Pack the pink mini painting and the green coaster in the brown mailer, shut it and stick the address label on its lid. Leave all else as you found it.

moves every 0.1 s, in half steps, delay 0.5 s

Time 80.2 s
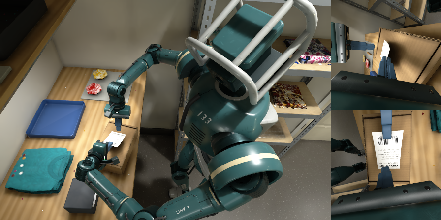C550 R451714391499596473400500503000e490659470 L444713371519553583488585448000e495672284

R500516500
hold
hold
L500498500501498498514
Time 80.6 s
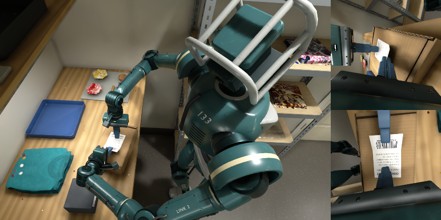C550 R450723387499596473400500503000e488663466 L444718369519553583488585448000e496673285

hold
L499500497
hold
L496498486
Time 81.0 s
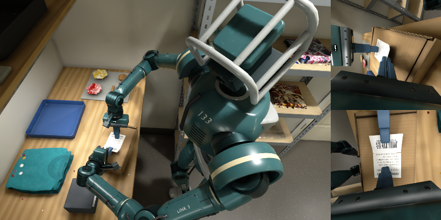C550 R450723386499596472400499503000e488663466 L444719369518554582487584448000e496673285

L492492468
L486480450501500498507
L483468435
R500508500 L480454425500502500519
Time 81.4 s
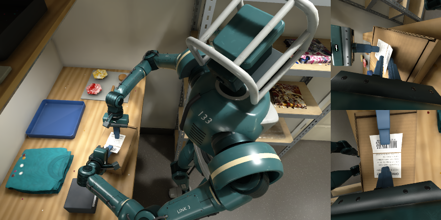C550 R450723386499596472400499503000e488663466 L444718369518553583488585448014e496673284

R500494500 L480444419
R497484484 L480440417501500498515
R491482454 L482438419e500462458
R489492447 L484448431500500500508e497464465
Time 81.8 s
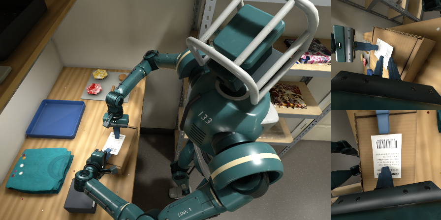C550 R450723386499596473400499503000e488663466 L443716363518553583489585448014e496672281

R491506465 L487462447
R497516484 L492478470
R499518496 L498490489
R500516500
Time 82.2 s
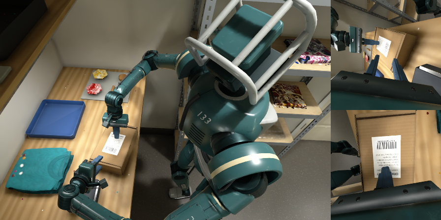C550 R449721385499596473400500503000e487663465 L438704345518553583489585448042e497667270

hold
R500504500
R500492500
R497484484
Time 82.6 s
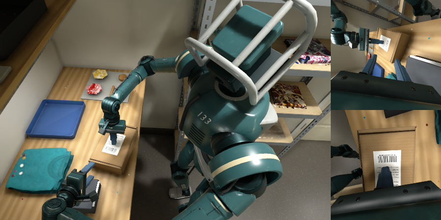C550 R448722377499596473400500503000e483667458 L436695333518553583488585448050e497661265

R490484456
R489494447
R492508463
R495516483
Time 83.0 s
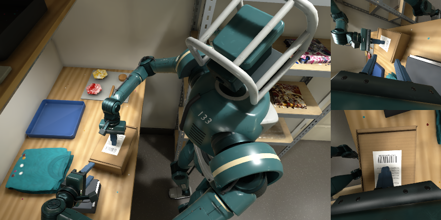C550 R448723377499596473400500503000e483667458 L436695333518553583488585448050e497661264

R499518496
R501514498
R500510500
hold
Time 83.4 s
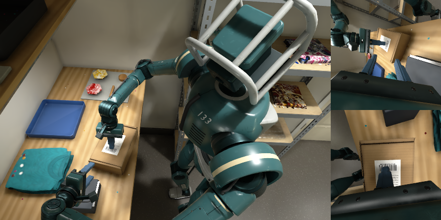C550 R446720370499596473400500503000e479668452 L436695333518553583488585448050e497661264

hold
hold
hold
L496502499
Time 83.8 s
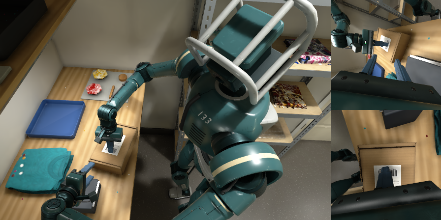C550 R445723367499596473400499503000e479670450 L436695333518553583488585448050e497661265

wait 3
R501482503e495486507
R504456512501500498519
R515436537
R526434566500500500540
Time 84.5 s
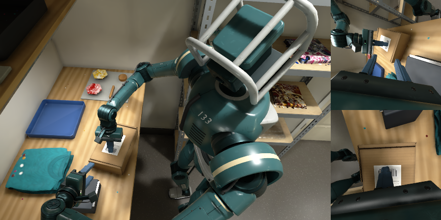C550 R445723367499596473400499503000e479670450 L435695333518553583488585448050e497661265

R530436583
R535442587500500500540
R535446587500500500533
R533450581501498498534
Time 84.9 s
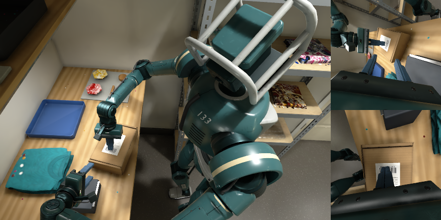C550 R447715371499596473400500503009e479665454 L435695332518553583489585448050e497661265

R526462564
R518474545
R508486524
hold
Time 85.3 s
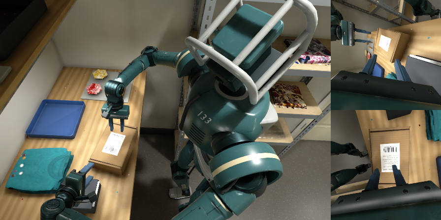C550 R453703387498596473400499503040e485658467 L435695333519553583489585448050e497661265

hold
hold
hold
R513518488502502501488
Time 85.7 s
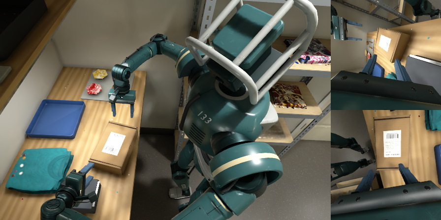C550 R458695400499596473400500502070e495648479 L435695333518553583488585448050e497661265

R530538475504504499466
R544556465505506498500
R551566458507506498460e485538476
R551564458507506498463
R546556461507506498500e498566463
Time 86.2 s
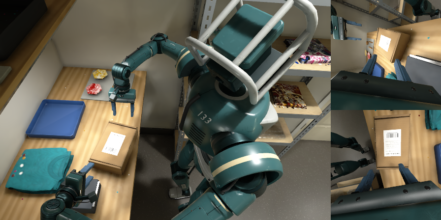C550 R458695400499596473400500503070e496648480 L435695333518553583488585448050e497661265

R544560467507506498467e524598455
R535568472504504499500e538594458
R527576478504504499500e542576466
R510576489e543556473
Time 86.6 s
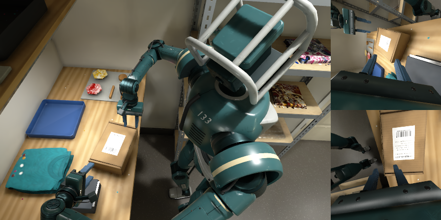C550 R469709391499598478400501507033e493657474 L435695333518553583488585448050e497661265

R494568498e543544481
R480544503e525528488
R472522507e506510494
R468506506
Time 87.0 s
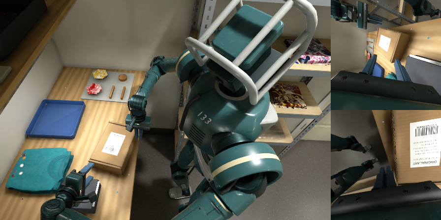C550 R477722385500598482401502510001e497672467 L435695333518553583488585448050e497661265

R468500506
R470498506
R470500508
R470500506
